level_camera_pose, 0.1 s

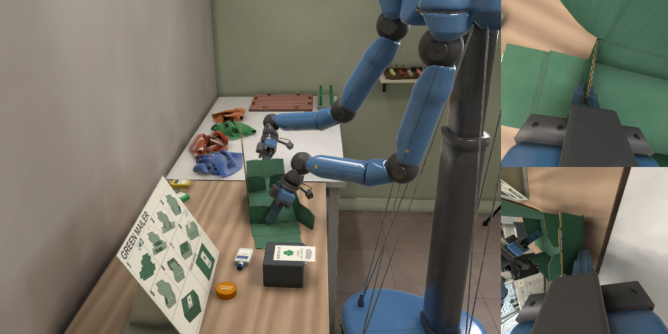R 22 826 1874, -18 66 -73, -27 68 68, 0. L 29 851 1534, -51 86 -6, -11 0 99, 6. Base. Camera 871, -2 39 92, 100 4 0
R506707718482566427473568568000 L507713633449586494489500599006 B500500500

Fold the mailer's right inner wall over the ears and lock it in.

R506703715479561424468569564000 L507715633450587495489500599006
